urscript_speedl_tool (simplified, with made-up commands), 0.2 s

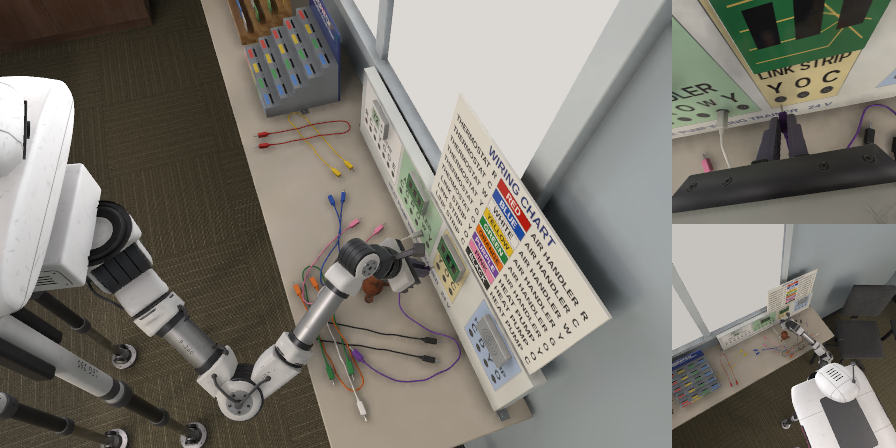R 196 974 478, 68 69 23, 33 0 -94, 11. Base. Camera 1850, 0 85 53, 100 0 0

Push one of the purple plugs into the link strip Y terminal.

speedl(in_tool([0.004, -0.001, 0.005, -0.02, 0.00, 0.01]), a=5)
rq_move(255)
set_base([0.000, 0.000, 0.00])
